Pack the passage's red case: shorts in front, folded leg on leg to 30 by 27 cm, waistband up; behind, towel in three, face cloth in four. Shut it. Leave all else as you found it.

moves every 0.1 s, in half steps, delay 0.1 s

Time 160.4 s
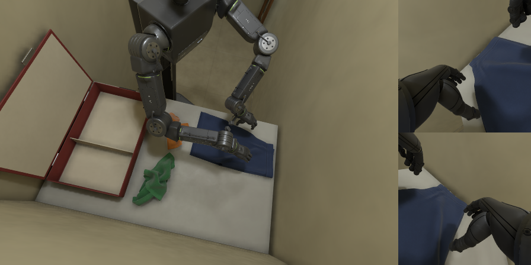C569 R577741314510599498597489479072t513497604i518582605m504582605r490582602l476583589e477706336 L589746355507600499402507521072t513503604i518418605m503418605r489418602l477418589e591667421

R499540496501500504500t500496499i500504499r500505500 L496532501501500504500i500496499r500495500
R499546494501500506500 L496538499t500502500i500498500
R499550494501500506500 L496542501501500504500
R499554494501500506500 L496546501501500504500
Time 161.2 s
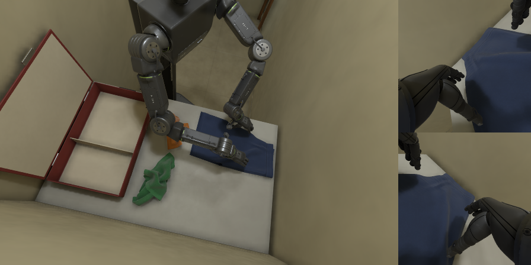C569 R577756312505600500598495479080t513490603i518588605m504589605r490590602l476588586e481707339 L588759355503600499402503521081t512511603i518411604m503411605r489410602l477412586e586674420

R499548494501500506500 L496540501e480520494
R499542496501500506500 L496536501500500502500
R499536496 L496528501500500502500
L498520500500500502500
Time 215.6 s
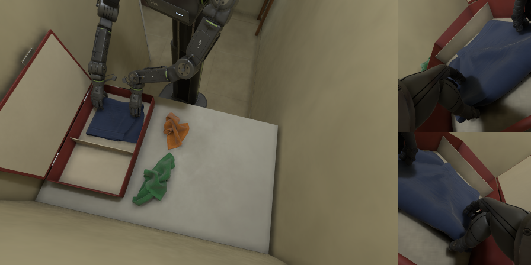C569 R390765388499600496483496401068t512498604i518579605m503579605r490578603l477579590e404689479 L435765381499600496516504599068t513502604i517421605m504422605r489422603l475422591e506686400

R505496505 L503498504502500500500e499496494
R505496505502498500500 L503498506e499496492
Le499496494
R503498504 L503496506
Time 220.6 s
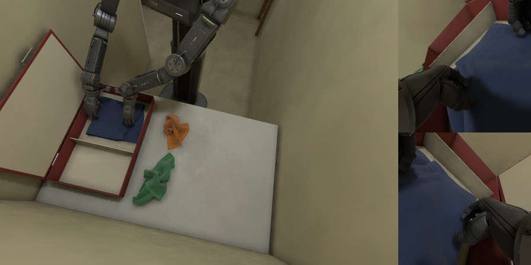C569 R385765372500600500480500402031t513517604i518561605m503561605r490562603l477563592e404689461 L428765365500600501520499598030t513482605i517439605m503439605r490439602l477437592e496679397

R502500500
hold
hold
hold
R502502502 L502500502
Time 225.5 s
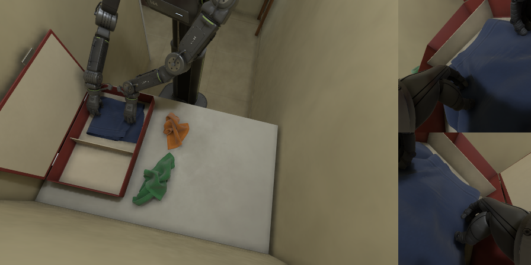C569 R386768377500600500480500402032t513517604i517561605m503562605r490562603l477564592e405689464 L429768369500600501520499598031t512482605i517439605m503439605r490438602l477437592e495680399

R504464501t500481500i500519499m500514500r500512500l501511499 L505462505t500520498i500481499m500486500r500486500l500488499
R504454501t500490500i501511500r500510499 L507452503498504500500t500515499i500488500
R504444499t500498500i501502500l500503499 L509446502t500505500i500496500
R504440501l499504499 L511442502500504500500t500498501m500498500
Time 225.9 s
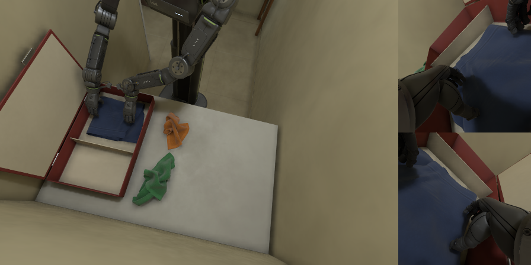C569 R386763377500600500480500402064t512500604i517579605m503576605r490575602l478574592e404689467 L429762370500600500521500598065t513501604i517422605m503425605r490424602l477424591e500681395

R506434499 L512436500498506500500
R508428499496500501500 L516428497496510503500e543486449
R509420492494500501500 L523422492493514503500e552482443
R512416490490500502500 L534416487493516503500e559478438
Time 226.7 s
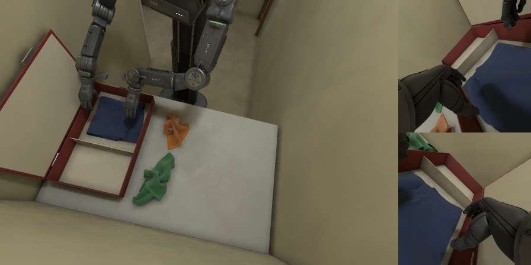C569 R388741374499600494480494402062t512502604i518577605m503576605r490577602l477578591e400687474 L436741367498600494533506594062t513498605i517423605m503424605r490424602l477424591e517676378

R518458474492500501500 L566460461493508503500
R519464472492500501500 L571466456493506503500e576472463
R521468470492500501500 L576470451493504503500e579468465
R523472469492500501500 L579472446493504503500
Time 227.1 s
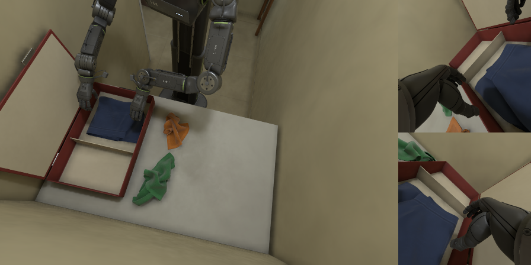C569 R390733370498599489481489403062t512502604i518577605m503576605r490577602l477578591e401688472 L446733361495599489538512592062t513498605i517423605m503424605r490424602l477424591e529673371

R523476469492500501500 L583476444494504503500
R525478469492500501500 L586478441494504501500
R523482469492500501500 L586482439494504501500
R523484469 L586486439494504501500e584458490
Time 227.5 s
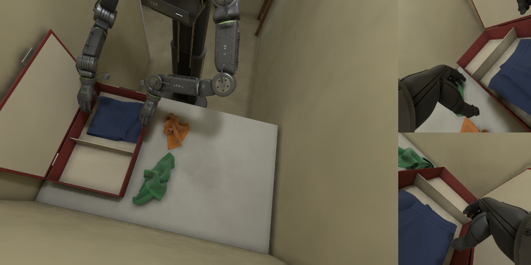C569 R394729364497599485481484403062t512502604i518577605m503576605r490577602l477578591e403689469 L460729350493599486541516590062t513498605i517423605m503424605r490424602l477424591e543668367

R523488471494500501500 L582488440494504503500e578458493
R521490472494500501500 L581492442494504503500e573460498
R521494474494500501500 L575494447
R518496476 L570496450496504501500
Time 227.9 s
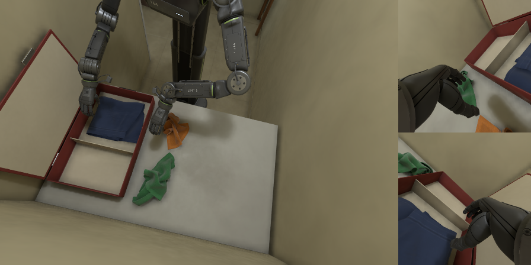C569 R397727359496598482481481404062t512502604i518577605m503576605r490577602l477578591e405690465 L473727340491598483542519589062t513498605i517423605m503424605r490424602l477424591e557661366

R515498483496500501500 L552498464
L531498480
hold
L504498499
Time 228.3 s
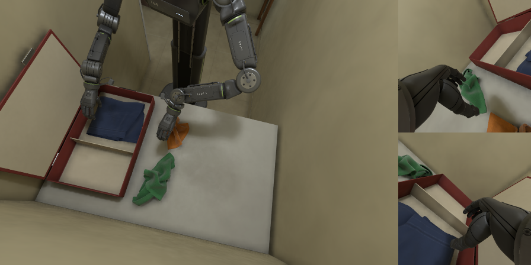C569 R399727356496598480481479404062t512502604i518577605m503576605r490577602l477578591e407690462 L481727334491598482544520588062t513498605i517423605m503424605r490424602l477424591e564657367

hold
R500498502
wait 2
L498500502
L496500503
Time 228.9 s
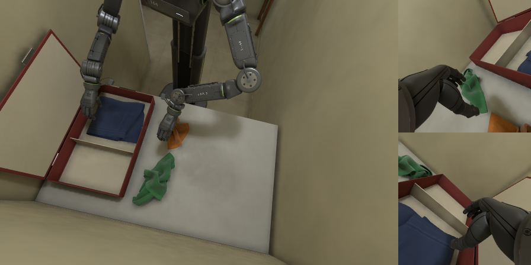C569 R399727355496598480481479404062t512502604i518577605m503576605r490577602l477578591e407690462 L481727334491598482544520588062t513498605i517423605m503424605r490424602l477424591e565657367

hold
hold
hold
hold
Le504516511
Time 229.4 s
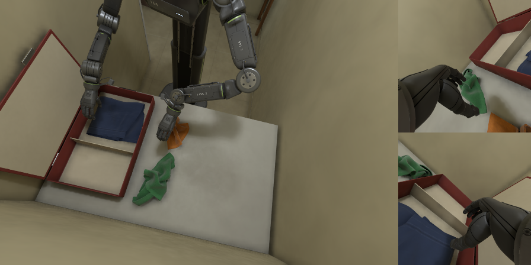C569 R399727355496598480481479404062t512502604i518577605m503576605r490577602l477578591e407690462 L481727334491598482544520588062t513498605i517423605m503424605r490424602l477424591e565657367

Le512538530
L500498502e515558548
L500498502e516570560
Le511574567
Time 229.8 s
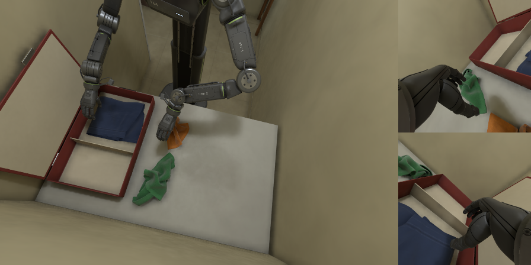C569 R399727355496598480481479404062t512502604i518577605m503576605r490577602l477578591e407690462 L481727334491598482544520588062t513498605i517423605m503424605r490424602l477424591e566662370

Le504576575
Le495576580
Le488578586
Le476576590
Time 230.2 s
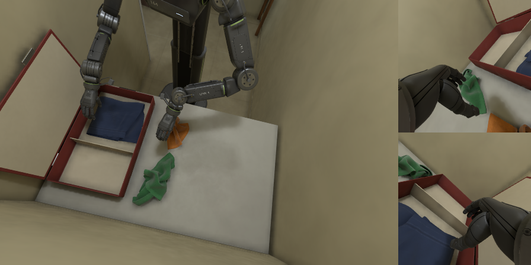C569 R399727355496598480481479404062t512502604i518577605m503576605r490577602l477578591e407690462 L480727334491598482544520588062t513498605i517423605m503424605r490424602l477424591e567674381

Le467576596
Le454572600
Le447564596
L504500501
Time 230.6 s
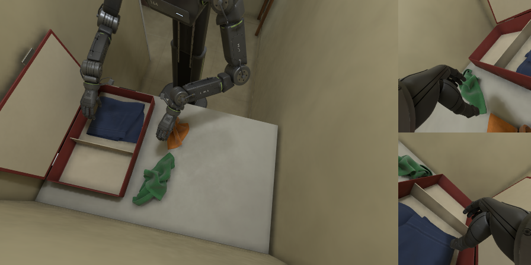C569 R399727355496598480481479404062t512502604i518577605m503576605r490577602l477578591e407690462 L480727334491598482544520588062t513498605i517423605m503424605r490424602l477424591e563686396

Le475524539
hold
hold
hold
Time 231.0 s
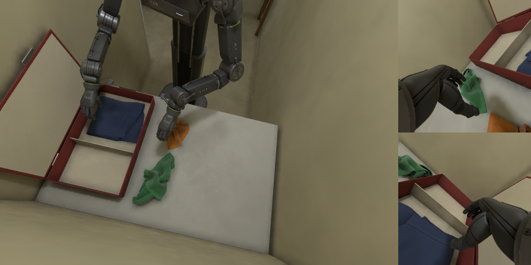C569 R399727355496598480481479404062t512502604i518577605m503576605r490577602l477578591e407690462 L481727334491598482544520588062t513498605i517423605m503424605r490424602l477424591e558691405

hold
B500501501
B502507509
B504519524
B507532541
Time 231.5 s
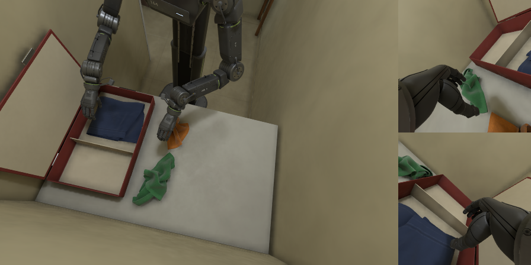C569 R401727354496598479482479404062t512502604i518577605m503576605r490577602l477578591e408690460 L482727334491598481543521588062t513498605i517423605m503424605r490424602l477424591e559692405

B509543555
B510551564
B510554568
B509553566
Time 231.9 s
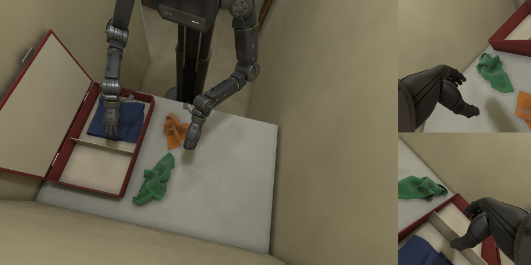C569 R427727334499598479494479402062t512502604i518577605m503576605r490577602l477578591e425690437 L511727324494598480531520593062t513498605i517423605m503424605r490424602l477424591e582691405

B508547560
B507538549
B505526534
B503513517
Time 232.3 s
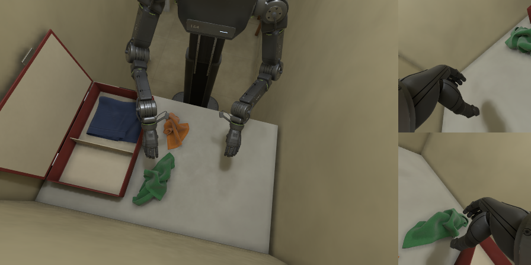C569 R477727311503598479514479403062t512502604i518577605m503576605r490577602l477578591e448690414 L561727318497598480512520597062t513498605i517423605m503424605r490424602l477424591e609692411

hold
hold
hold
hold
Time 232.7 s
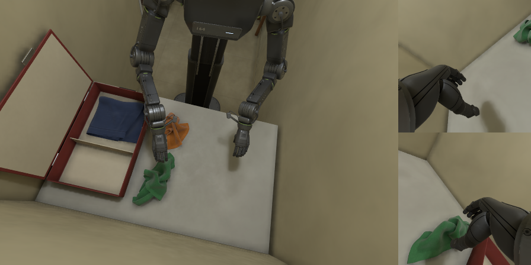C569 R483727308504598480517479404062t512502604i518577605m503576605r490577602l477578591e452690411 L567727318498598480509520597062t513498605i517423605m503424605r490424602l477424591e613692412

hold
hold
hold
hold
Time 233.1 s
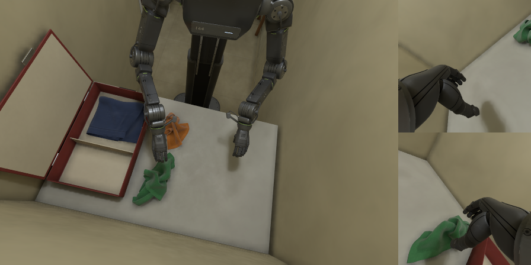C569 R484727308504598480517479404062t512502604i518577605m503576605r490577602l477578591e452690410 L568727318498598480509520597062t513498605i517423605m503424605r490424602l477424591e613692412

R499510504502502500500t500502500i500499500m500499500r500498500l500499500
R501524508504506499500t500508500i500493500m500493500r500492500l500494501
R504536509506510501500t500503500m500492500l500494501
R506544511506512501500t501511500m500497500l500495500
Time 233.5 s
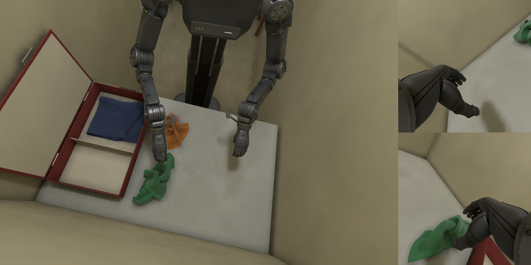C569 R483729309504598480516480403057t512504604i518575605m503575605r490574602l477575591e453691411 L567727318498598480509520597062t513498605i517423605m503424605r490424602l477424591e613692412

R505552513508512500500t500502500m500499500l500498500
R505556513510514500500t500505500i500495500m500496500r500496500l500496500
R505562513510516500500t500508500i500494500m500497500
R504564511511516502500t501523496i500488499m500493499
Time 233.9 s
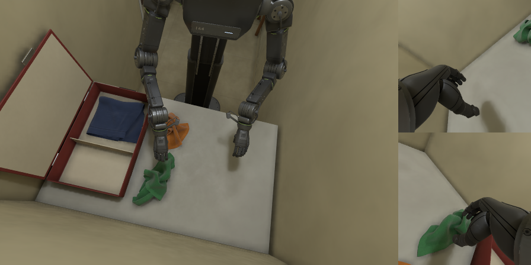C569 R484735310502599484510484402047t513511604i518570605m503570605r490569602l477570592e457692411 L567727318498598480509520597062t513498605i517423605m503424605r490424602l477424591e613692412

R504566511511516502500t500501500i500499500m500499500
R504568509511518502500t500494500m500499500e530502486
R504568509510516500500e520498478
R503568507510516500500e511494471
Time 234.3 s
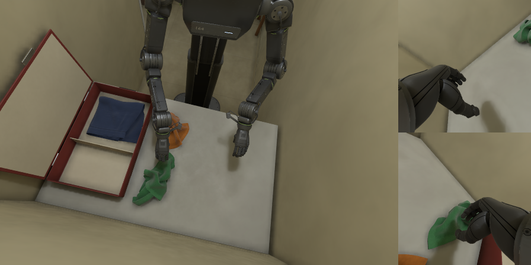C569 R485747312501600491500491400033t513519604i518563605m503565605r490566602l477567592e463694411 L567727318498598480509520597062t513498605i517423605m503424605r490424602l477424591e613692412

R501566506510514500500e510492470
R501564504508512500500e515494471
R499558504506512501500e521494474
R501554504506510499500e526496477
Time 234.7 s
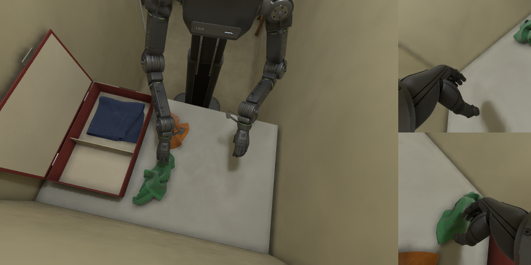C569 R485759313500600496492496400039t513514604i518565605m503565605r490566602l477567592e465693406 L567727318498598480509520597062t513498605i517423605m503424605r490424602l477424591e613692412

R501548504506508499500e528494476
R501540504504508499500e526494479
R500526502
hold
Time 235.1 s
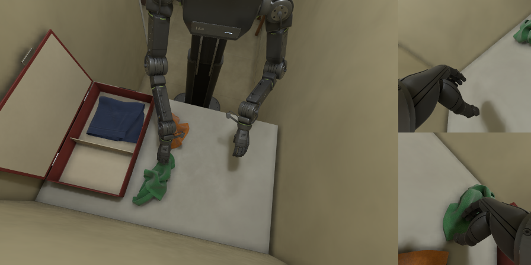C569 R485767313500600500487500401039t513514604i518565605m503565605r490566602l477567592e469692403 L567727318498598480509520597062t513498605i517423605m503424605r490424602l477424591e613692412

R498504502
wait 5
R498498502
hold
hold
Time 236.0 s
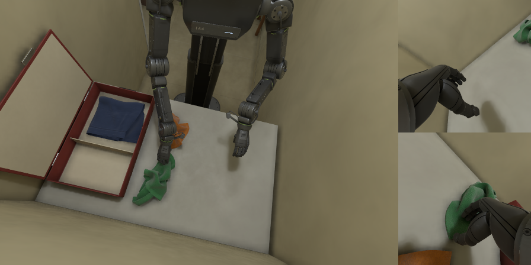C569 R485769313500600500485500401039t513514604i518565605m503565605r490566602l477567592e471692402 L567727318498598480509520597062t513498605i517423605m503424605r490424602l477424591e613692412

R498502502
R498508500
R500512500
R500514502
R500514502
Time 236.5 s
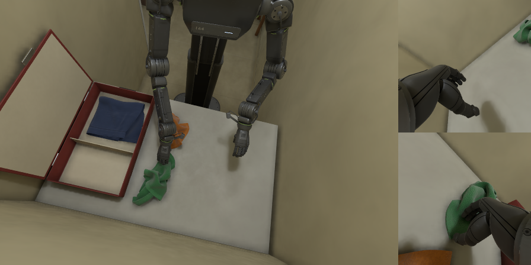C569 R485770313500600500485500401039t513514604i518565605m503565605r490566602l477567592e471691401 L567727318498598480509520597062t513498605i517423605m503424605r490424602l477424591e613692412

R498512502
R498510502
hold
R499506504t500500501
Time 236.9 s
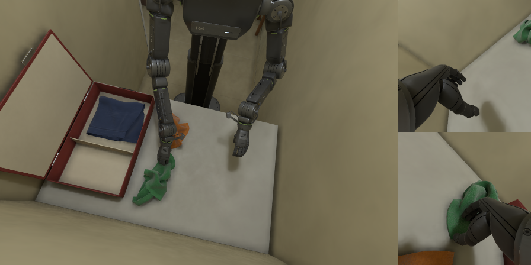C569 R485771313500600499485499401039t513513604i518565605m503565605r490566602l477567592e472691400 L567727318498598480509521597062t513498605i517423605m503424605r490424602l477424591e613692412

Rm501501501
R499504504i500501500
hold
Rm500501501
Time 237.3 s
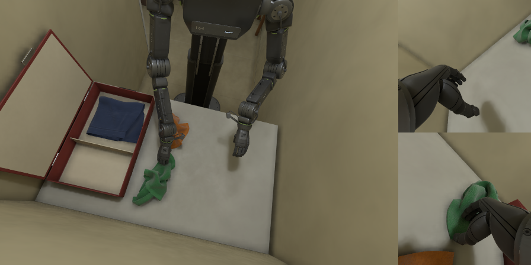C569 R485771313500600499485499401039t513514605i518565605m504565605r490566602l477567592e472691400 L567727318498598480509520597062t513498605i517423605m503424605r490424602l477424591e613692412

Rt500499500
hold
Ri500501501
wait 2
Rt500505500i500495500m500495500r500495500l500495500
Ri500494500
Rt500505500i500493500m500495500l500495500
Rt500505500i500493500m500495500r500496500l500495500
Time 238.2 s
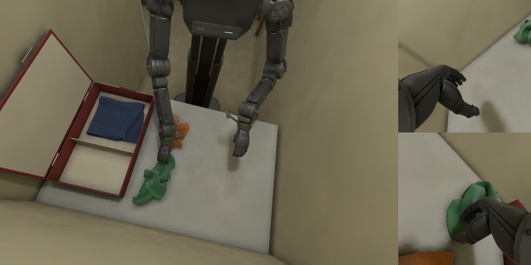C569 R485771313500600499485499401033t513516605i518562606m503561605r490562602l477563592e472691400 L567727318498598480509520597062t513498605i517423605m503424605r490424602l477424591e613692412

Rt500505500i500493500m500495500r500496500l500495500
Rt500505500i500492500m500495500r500496500l500495500
R499504504t500506500i500492499m500495500r500496500l500495500
Rt500506500i500491499m500495500r500496500l500495500
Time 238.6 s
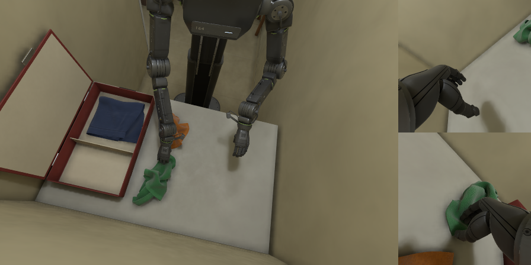C569 R485771313500600499485499401022t513521605i518555606m503556605r490557602l476557592e472691400 L567727318498598480509520597062t513498605i517423605m503424605r490424602l477424591e613692412

Rt500506499i500492499m500495500r500496500l500495500
Rt500506499i500493499m500495500r500496500l501495500
R499506506t500506499i500494499m500495500r500496500l501495500
Rt500504500i500494500m500495500r500496500l500495500
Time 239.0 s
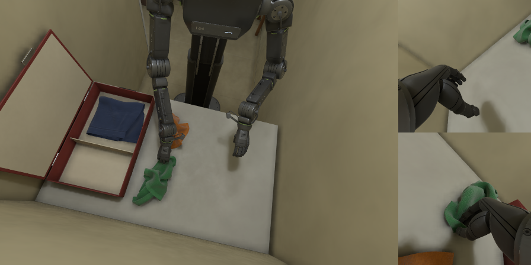C569 R485771313500600499485499401010t513527604i518548606m503550605r490553602l477552592e472691400 L567727318498598480509520597062t513498605i517423605m503424605r490424602l477424591e613692412

R499504506t500504500i500495500m500495500r500496500l500495500
Rt500505500i500494499m500495500r500496500l500495500
Rt500506500i500493498m500494500r500496500l500495500
R497506505t500503499i500495498m500498499r500495500l500494500
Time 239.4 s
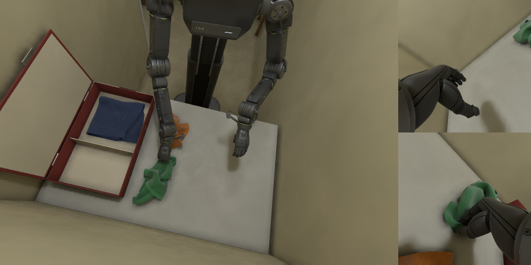C569 R485771313500600499485499401004t513528605i518544606m503546606r490547602l477545592e472691400 L567727318498598480509520597062t513498605i517423605m503424605r490424602l477424591e613692412

Rt501518494i499489496m500494497r500491500
Rt503532486i497482492m501490495
Rt505540478i496477488m501488494
R499504504
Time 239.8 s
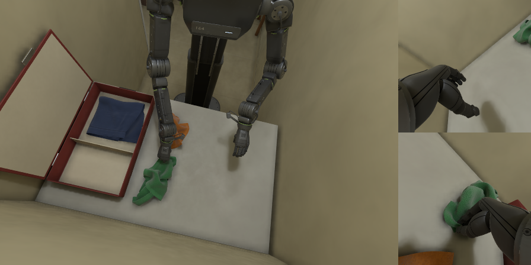C569 R485771313500600500485500401002t513529605i519543606m504545606r489539602l477540592e472691400 L567727318498598480509520597062t513498605i517423605m503424605r490424602l477424591e613692412

R499504504
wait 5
R499506504
hold
R499504504
hold
hold
hold
hold
R499506504
hold
R499504504
hold
hold
hold
hold
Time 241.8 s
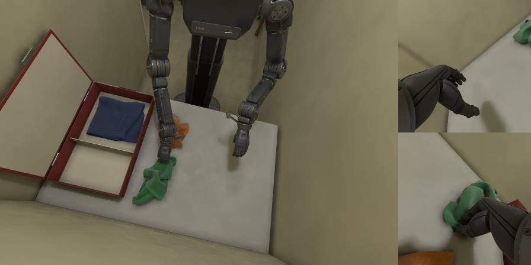C569 R485771313500600500485500401001t513530605i519543606m504545606r490539602l477540592e472691400 L567727318498598480509521597062t513498605i517423605m503424605r490424602l477424591e613692412

R499506504
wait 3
R498496502500500500500 L500498502498502500500
R498486500498498500500
R500474498496498501500 L501496504496504501500
R500466498494498501500 L499496504494506501500
R502460498492498501500 L499494506494506501500
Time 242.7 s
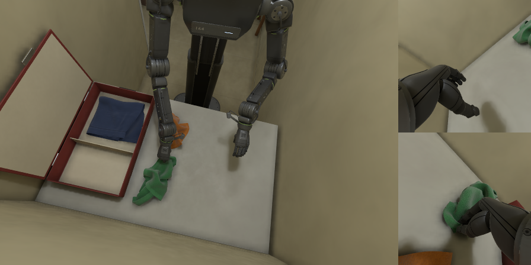C569 R485770313500600499486499401001t513530605i519543606m504545606r490539602l477540592e471692401 L567727318498598479510521597062t513498605i517423605m503424605r490424602l477424591e614691412

R501458496492496500500 L499494506494506501500
R501456496492496500500 L501494506494506501500
R503452493492496500500 L501494504492506501500
R505450493490496502500 L501494504492508501500
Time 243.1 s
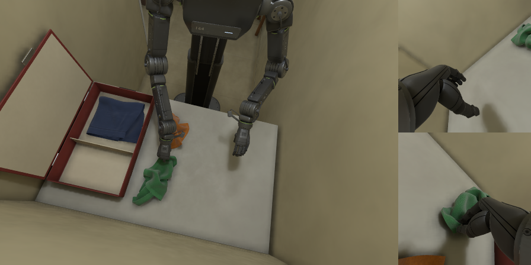C569 R485763312500600495488495401001t513530605i519543606m504545606r490539602l477540592e469693404 L567726318496597476513525596062t513498605i517423605m503424605r490424602l477424591e615691414

R504446491490496502500 L501494506492508501500
R504444491490496502500e477498506 L501494508492508501500
R504440489488496500500e474496505 L500492508492508501500
R506436491486496501500e477498506 L500492508490510502500
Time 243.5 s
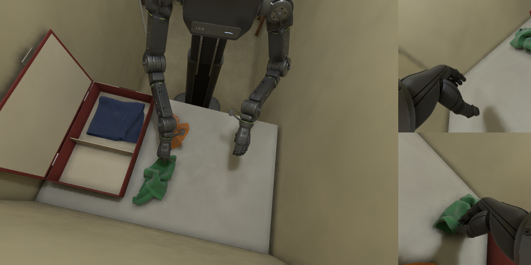C569 R486755310499599489490489401001t513530605i519543606m504545606r490539602l477540592e466693407 L568725319495596472517529594062t513498605i517423605m503424605r490424602l477424591e617690415

R506432489484496499500 L498490509488510502500
R510430486482496499500 L500490510489512504500
R511426484482494499500 L498490511489512504500
R513424481480494502500 L498490511489514504500
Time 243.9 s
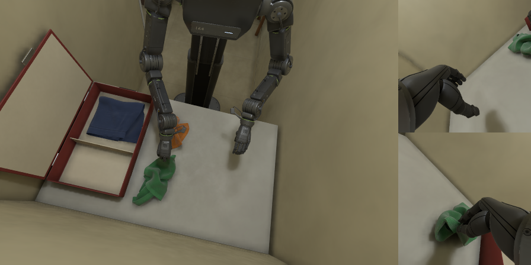C569 R487744307499598481492481402001t513530605i519543606m504545606r490539602l477540592e463693408 L567724320492594467522534591062t513498605i517423605m503424605r490424602l477424591e620689417

R516420479480494500500 L496490511487514505500
R518418478480494500500 L496488511487514505500
R520414478478494500500 L494488513487514505500
R520412478478494500500 L494488513487514505500
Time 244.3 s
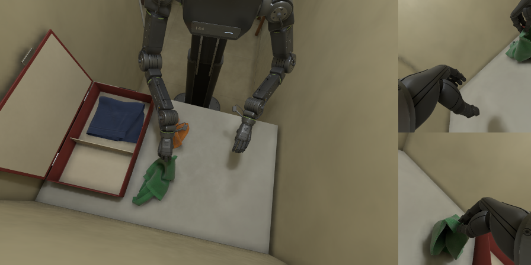C569 R489732303500596471495471405001t513531605i519544606m504545606r490539602l477540592e462693408 L567722321486591461528541587062t513498605i517423605m503424605r490424602l477424591e623687419

R520410478478494500500 L492488514487514505500
R522410477478494500500 L492488514487514507500
R523408479478494500500 L492486514487514507500
R525408481478494500500e497492482 L492486514485514505500
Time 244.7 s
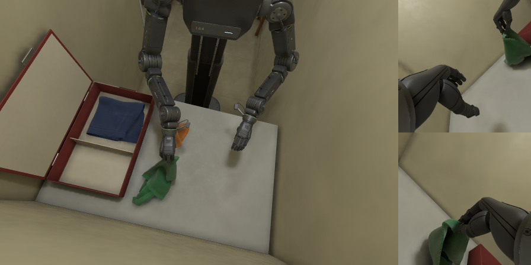C569 R493718299500591459499459409001t513531605i519544606m504545606r490539602l477540592e462692407 L566720322481588456533548581062t513498605i517423605m503424605r490424602l477424591e626686421

R524408485478492500500 L492486514485514505500
R522410490478492500500 L493488516485514505500
R521410494478494500500 L495488515487514507500
R522410496479494498500 L494488513489514506500
